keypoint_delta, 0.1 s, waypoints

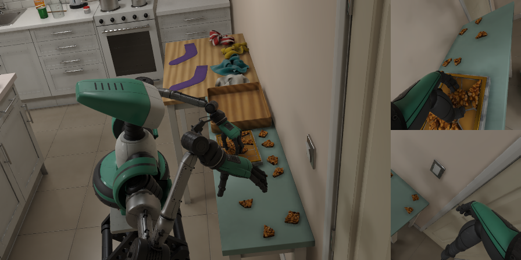R 29 808 919, 3 100 0, 98 -3 17, 96, tips 15 -12 123, 21 106 124, 4 106 125, -13 107 122, -28 104 102. L 27 1179 1609, 2 100 -2, -76 3 65, 44, tips 15 -16 124, 23 -76 126, 6 -74 125, -9 -41 62, -21 -40 56. Base. Camera 1229, -7 54 84, 99 12 0

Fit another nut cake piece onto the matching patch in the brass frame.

R500500500 L500512500504500497496500503t500497500i500501500m500501500r500500500l500500500 B500500500
